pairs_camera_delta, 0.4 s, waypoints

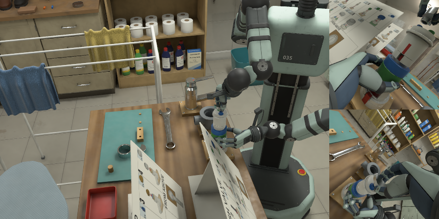R 201 -12 1141, 4 77 64, -13 -63 77, 15, tips 13 26 104, 20 54 105, 6 53 106, -9 36 47. L 214 98 1240, -91 -15 40, 41 -57 71, 51, tips 16 -8 105, 20 -73 107, 6 -72 105, -9 -37 48. Base. Camera 950, -6 -78 -62

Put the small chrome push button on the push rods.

R: position x=+2 y=+13 z=+9 rotation rx=+0.0 ry=-1.3 rz=-1.1 grip=-15 thumb thumb_x=+1 thumb_y=+12 thumb_z=-4 index index_x=-1 index_y=-4 index_z=-1 middle middle_x=-1 middle_y=-7 middle_z=-3 ring ring_x=+0 ring_y=+0 ring_z=+0 | L: position x=+0 y=+6 z=+5 rotation rx=+0.7 ry=+0.2 rz=-0.8 grip=-14 thumb thumb_x=+0 thumb_y=-39 thumb_z=-12 index index_x=-2 index_y=+11 index_z=+0 middle middle_x=-2 middle_y=+23 middle_z=-6 ring ring_x=+0 ring_y=+0 ring_z=+0 | base forward=+0 left=+0 turn_left=+0.0
